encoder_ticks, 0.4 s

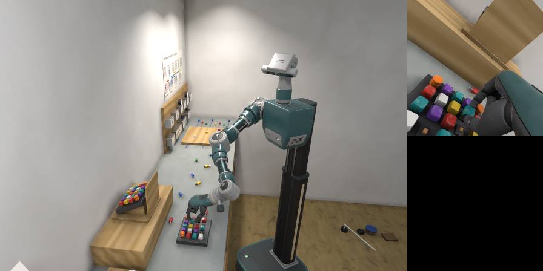R joints 68 -12 -96 59 21 -97 109, 608 144 58, 23 -17 -96, 81 -52 29, 6, tips 16 32 125, 16 60 126, 6 44 66, -10 41 59, -21 40 54. Torso joints 776. Base. Camera 956 1060 866, -37 -84 -39, -91 40 0
2820,1913,952,2720,2289,949,3291,6,16,32,125,16,60,126,6,44,66,-10,41,59,-21,40,54,776,0,0,2048

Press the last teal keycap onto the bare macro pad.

2794,1915,973,2711,2255,957,3279,0,16,38,123,17,54,124,6,44,67,-10,41,59,-21,40,54,776,0,0,2048
